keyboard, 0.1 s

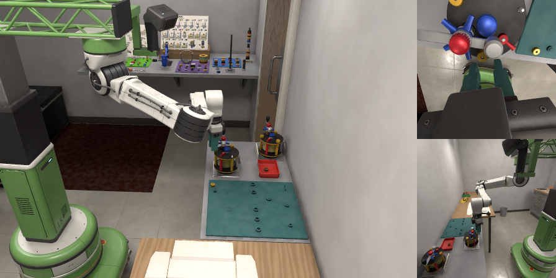R 29 765 1224, 0 100 0, 30 0 -95, 24. Base. Camera 897, 1 51 86, 100 -1 0

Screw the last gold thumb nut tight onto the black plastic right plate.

> a3 r2 s20 q1
